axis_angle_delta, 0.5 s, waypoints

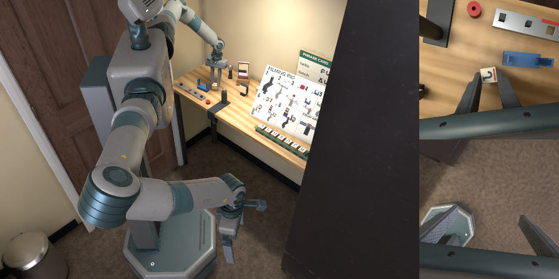R 357 -505 285, 8 -2 -100, -26 -96 0, 128. L 297 700 45, -7 -16 -99, -92 40 0, 31. Base. Camera 316 -1027 1249, -3 71 -70, 100 0 -4

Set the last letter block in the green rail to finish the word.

right position: 0.0 0.0 0.0; rotation: 1.00 -0.09 0.01 0.1
left position: 3.7 -4.0 12.3; rotation: -0.04 -0.03 1.00 6.2; gripper: 2.1
base: 0.0 0.0 0.0
